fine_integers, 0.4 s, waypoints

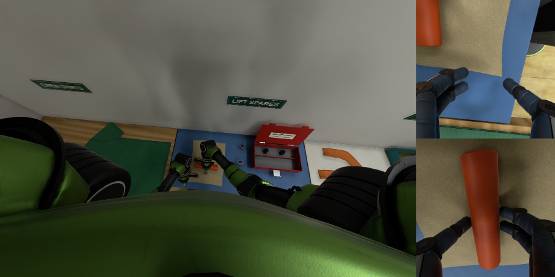R 288 34 26, 0 0 -100, 100 -4 0, 37, tips 0 -27 145, 12 27 146, -12 27 146. L 198 160 53, 5 0 -100, -100 3 -5, 49, tips 0 34 146, 12 -32 146, -12 -32 146. Base. Camera 89 7 1014, 39 4 -92, 10 -100 0
28808,3447,2639,22645,21740,-24,3692,0,-2744,14458,1151,2663,14614,-1152,2654,14611,19752,15973,5267,-21645,22211,-587,4933,0,3395,14559,1152,-3248,14649,-1151,-3248,14649,0,0,0

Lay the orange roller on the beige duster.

28821,3445,2612,22641,21738,-15,4861,0,-3339,14460,1151,3183,14615,-1151,3172,14612,19755,15965,5274,-21652,22218,-582,2601,0,2196,14301,1151,-2325,14503,-1152,-2325,14503,5,3,0
